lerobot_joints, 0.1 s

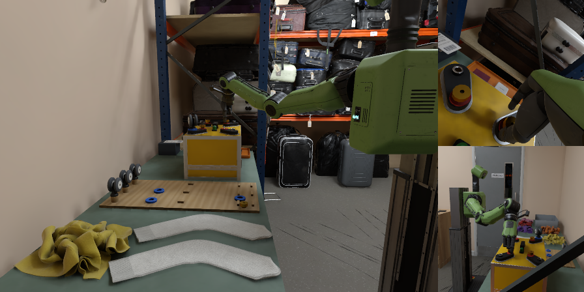R joints 60 56 49 -93 47, 469 -724 239, 3 0 -100, -3 -100 0, 23, tips 13 18 125, 15 68 125, 7 44 74, -10 40 66. Torso joints 674. Base. Camera 491 698 391, 1 -98 -20, -100 0 0
{"j1.pos": 59.5, "j2.pos": 55.5, "j3.pos": 49.2, "j4.pos": -92.6, "j5.pos": 47.0, "grip.pos": 24, "thumb_x.pos": 13.0, "thumb_y.pos": 18.2, "thumb_z.pos": 125.3, "index_x.pos": 15.4, "index_y.pos": 68.1, "index_z.pos": 125.2, "middle_x.pos": 6.6, "middle_y.pos": 43.8, "middle_z.pos": 73.7, "ring_x.pos": -9.9, "ring_y.pos": 40.2, "ring_z.pos": 66.3, "t1.pos": 673.6, "forward.pos": 0.0, "left.pos": 0.0, "turn_left.pos": 0.0}

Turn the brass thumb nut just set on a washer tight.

{"j1.pos": 58.3, "j2.pos": 54.8, "j3.pos": 52.1, "j4.pos": -94.5, "j5.pos": 48.5, "grip.pos": 13, "thumb_x.pos": 17.7, "thumb_y.pos": 28.8, "thumb_z.pos": 123.2, "index_x.pos": 15.3, "index_y.pos": 68.1, "index_z.pos": 125.2, "middle_x.pos": 6.6, "middle_y.pos": 43.8, "middle_z.pos": 73.8, "ring_x.pos": -9.9, "ring_y.pos": 40.2, "ring_z.pos": 65.9, "t1.pos": 673.6, "forward.pos": 0.1, "left.pos": 0.0, "turn_left.pos": 0.0}
